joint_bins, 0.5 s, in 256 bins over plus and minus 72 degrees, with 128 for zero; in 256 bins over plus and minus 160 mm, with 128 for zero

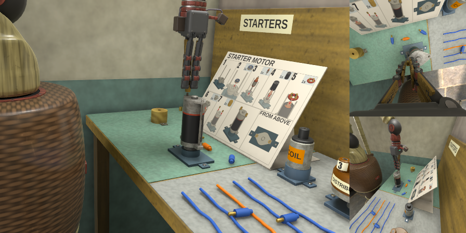R joints -2 4 25 112 0 39 -170, 484 15 205, -1 0 -100, -14 -99 1, 12. Torso joints 275. Camera 61 -741 347, 44 86 -27, 90 -44 6

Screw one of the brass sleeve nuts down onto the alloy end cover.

128 129 129 128 128 126 128 14 128
